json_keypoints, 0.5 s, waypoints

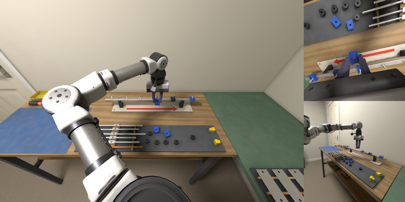R 721 -29 954, -1 -1 -100, 1 100 -1, 26. Base. Head 0 42. Camera 254 0 1367, 74 0 -67, 0 -100 0
{"arm": {"points": [721.7, -28.1, 1073.9, 720.6, -52.4, 954.1, 721.0, -6.3, 953.7]}, "base": [0.0, 0.0, 0.000], "head": [0.002, 0.731]}

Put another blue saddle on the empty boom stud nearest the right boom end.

{"arm": {"points": [835.2, 80.3, 1063.7, 835.1, 60.5, 943.9, 835.4, 97.6, 943.5]}}
